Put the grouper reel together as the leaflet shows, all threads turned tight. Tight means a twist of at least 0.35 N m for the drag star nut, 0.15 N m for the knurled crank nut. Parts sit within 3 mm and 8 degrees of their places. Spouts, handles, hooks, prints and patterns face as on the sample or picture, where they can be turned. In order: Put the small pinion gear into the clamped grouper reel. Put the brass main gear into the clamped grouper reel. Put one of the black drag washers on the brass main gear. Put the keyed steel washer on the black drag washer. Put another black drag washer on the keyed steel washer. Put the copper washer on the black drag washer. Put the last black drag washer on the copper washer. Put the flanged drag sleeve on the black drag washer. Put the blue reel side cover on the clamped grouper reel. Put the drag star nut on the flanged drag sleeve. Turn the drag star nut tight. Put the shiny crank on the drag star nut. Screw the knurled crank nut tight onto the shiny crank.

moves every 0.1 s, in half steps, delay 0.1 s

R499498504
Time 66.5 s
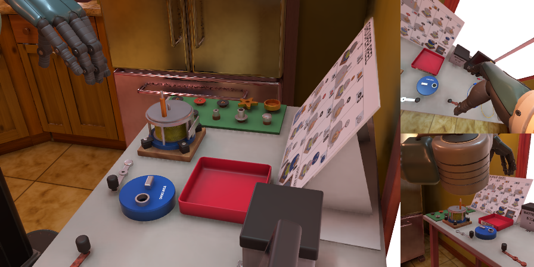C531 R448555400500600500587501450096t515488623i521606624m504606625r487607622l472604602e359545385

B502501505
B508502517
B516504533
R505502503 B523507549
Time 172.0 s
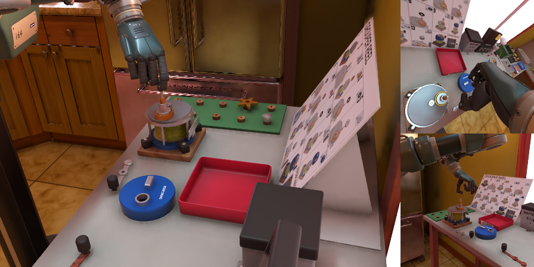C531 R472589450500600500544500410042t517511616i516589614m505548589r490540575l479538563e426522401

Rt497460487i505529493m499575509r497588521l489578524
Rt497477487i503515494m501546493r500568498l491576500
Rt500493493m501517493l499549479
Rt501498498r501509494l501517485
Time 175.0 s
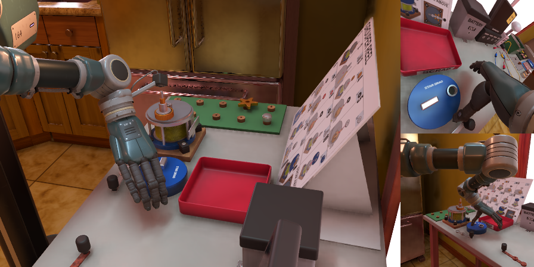C531 R466625416500600500544500410096t515476616i521618617m504617618r487618615l472615594e404542383

R503480515500502500500
R508478528498504500500
R513482544498508500500
R517490553500510500500
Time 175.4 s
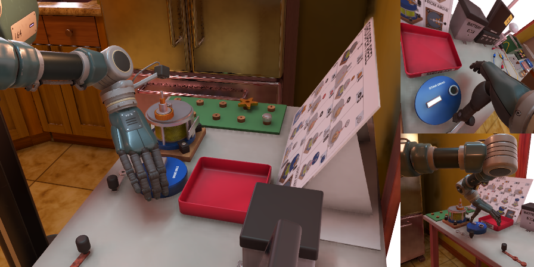C531 R468621421500600500541500409096t515476616i521618617m504617618r487618615l472615594e409541385

R519502555500512502500
R517512553500512500500
R512518539500508500500
R507518524e525504516
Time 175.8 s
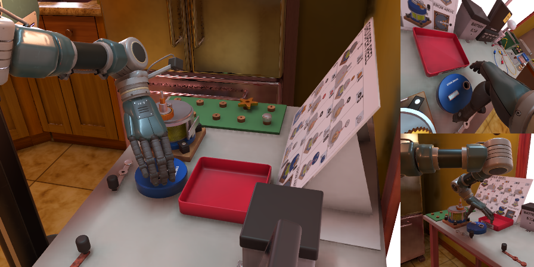C531 R472623431500600500534500406096t515476616i521618617m504617618r487618615l472615594e421542392

R502514511e511500506
R499506504
R498502502
hold
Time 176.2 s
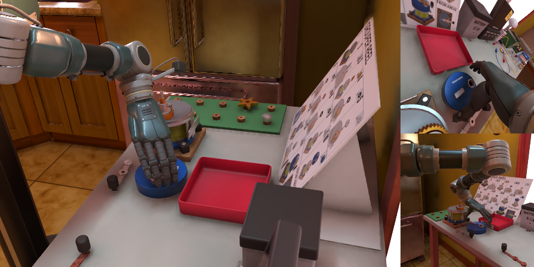C531 R472625432500600500534500406096t515476616i521618617m504617618r487618615l472615594e423542394

hold
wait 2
R498506502
R498514502
R498520502
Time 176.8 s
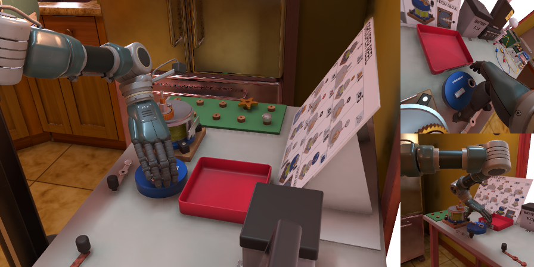C531 R472627432500600500534500406096t515476616i521618617m504617618r487618615l472615594e424543394

R497522503
R497522503
R500520502
R500514502
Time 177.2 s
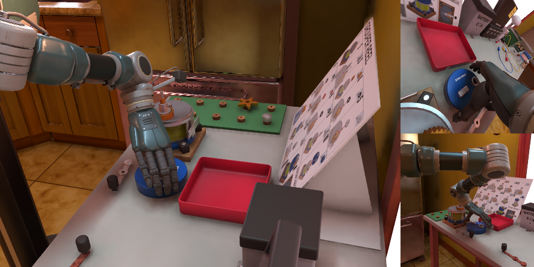C531 R472632432500600500534500406096t515476616i521618617m504617618r487618615l472615594e425545395

R498510502
hold
hold
hold
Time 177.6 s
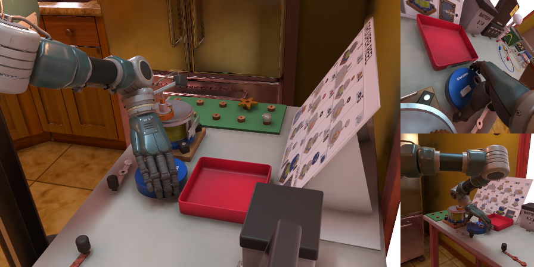C531 R472633432500600500534500406096t515476616i521618617m504617618r487618615l472615594e425546395

Rt500504503i500494504m500496503r500495503l500495504
hold
Ri500493504m500496503r500495503l500495504
Rt500503501i500492504m500495503r500496503l500496503
Rt500502501i500496502m500495503r500496503l500496503
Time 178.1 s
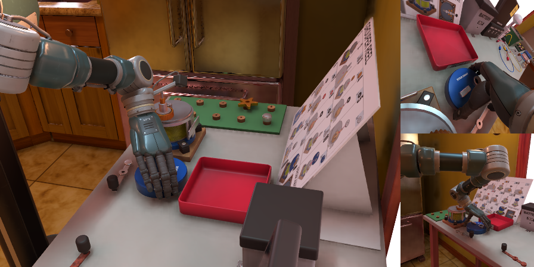C531 R472633432500600500534500406096t515480619i521611622m504612622r488612618l472609599e425546395

Rt500497498i500498500r500495503l500494504
Rm500495502r500494502l500494504
Rm500495502r500494501
Ri500501499r500495500l500497502
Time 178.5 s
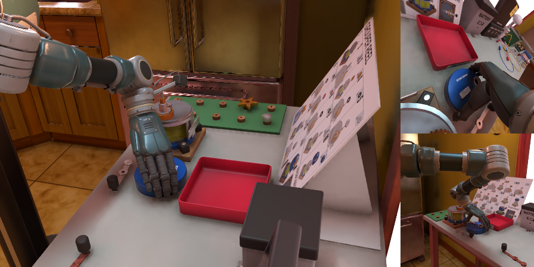C531 R472633432500600500534500406096t515477617i521609622m504606625r488606621l472602603e425546395

Ri500502499m500496500r500495500l500496502
Rt500504502i500501500m500498500r500499500l500501500
Rt500512505i500496502m500497501r500501500
Rt500519506i500491503m500495501
Rt500518505i500490503m500492501
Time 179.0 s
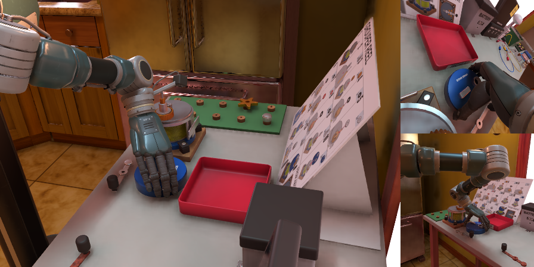C531 R472633432500600500534500406096t516483620i521609622m504607625r488604621l472601604e425546395

Rt498515504i499488504m500485501r500494501l500501500
Rt497514503i499487504l500499500
hold
Rt497515503
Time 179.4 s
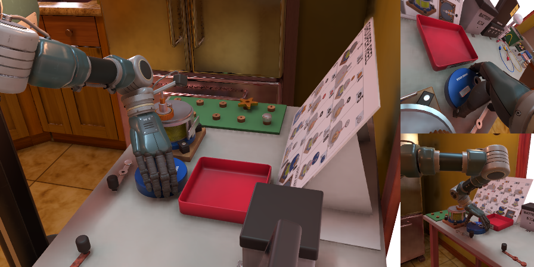C531 R472633432500600500534500406096t516483621i521608622m504607625r487603621l472600604e425546395

hold
R498498502
R498494502
R500482502
R499466504t496514502m501485501r501494501
R499448504500502500500
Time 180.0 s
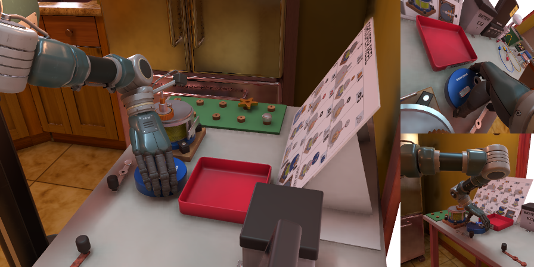C531 R472631432500600500534500406096t516483621i521608623m503607625r487603621l472600604e424545394

R499430506500504500500
R498418510500504500500
R499408514500504500500e490456498
R500402518500506500500t495512502
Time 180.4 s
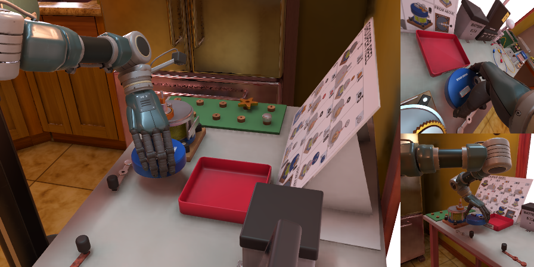C531 R472616433500600500531500405096t516484620i521608622m504607625r487603621l472600604e422537393

R502400527
R504406538500504502500
R506412548500506500500e521434533
R507422561498506500500e530416549
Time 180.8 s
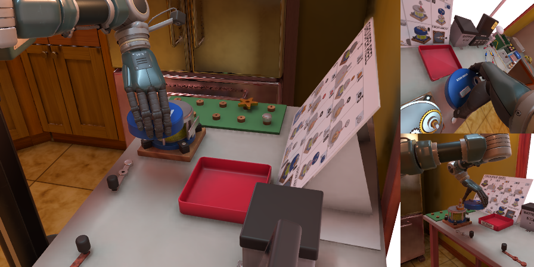C531 R473596439500600500528501404096t515483620i521608623m504607625r487603621l472600604e424526397

R507434573498504500500e535412567
R508458586500504500500e541430576
R511482592500506500500e550456580
R510504588e548470580
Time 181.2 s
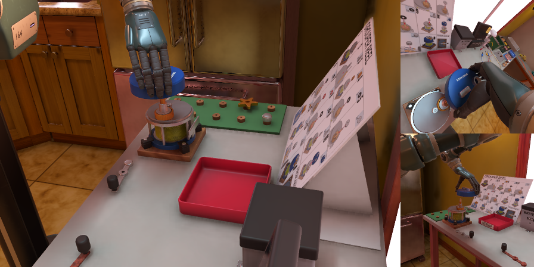C531 R475584455500600500524500403096t515483620i521608623m504607625r487603621l472600604e433511413

R507520571500504500500e541484568
R504528548e529500545
R500528527e520512523
R497520512502500500500t497512502m502484501r501493502e510512508
